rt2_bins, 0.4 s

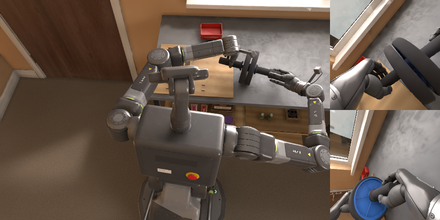R 540 -363 838, 21 98 -1, 80 -18 -58, 29, tips 16 25 124, 21 69 125, 4 70 126, -13 63 122, -28 66 109. L 578 -173 841, -8 3 -100, -97 24 8, 31, tips 15 -22 125, 21 -69 125, 4 -68 126, -13 -67 122, -27 -64 109. Base. Camera -350 -86 1967, 47 15 -87, 19 -98 -7

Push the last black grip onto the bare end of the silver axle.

0 126 116 130 128 128 128 107 127 117 128 128 139 128 128 138 128 128 141 128 128 142 128 130 140 130 128 128 126 109 128 137 128 128 117 128 128 117 128 129 118 128 128 114 128 128 128 128
